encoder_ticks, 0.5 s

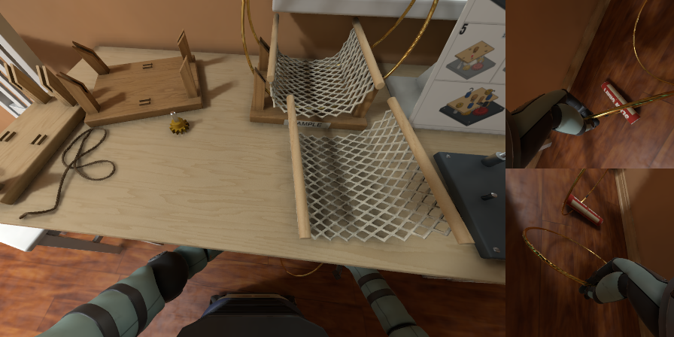R joints 18 21 -7 71 34 -52 -16, 379 -327 227, -30 -33 -90, 77 47 -43, 0, tips 12 45 101, 18 39 104, 4 40 105. L joints 57 2 -50 47 25 -70 59, 497 4 285, -32 28 -91, -88 26 39, 0, tips 9 -42 102, 16 -40 104, 2 -44 106. Torso joints 26. Base. Head 0 32. Camera 324 -1 1063, 49 0 -87, 0 -100 0
2248,2284,1967,2851,2432,1453,1870,0,12,45,101,18,39,104,4,40,105,2697,2070,1474,2578,2335,1254,2714,0,9,-42,102,16,-40,104,2,-44,106,26,0,0,2048,2048,2413

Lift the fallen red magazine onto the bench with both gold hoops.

2227,2268,1990,2894,2419,1417,1896,0,8,59,93,16,27,98,4,31,100,2687,2067,1490,2593,2330,1206,2835,0,9,-51,99,17,-36,102,4,-38,103,26,0,0,2048,2049,2414
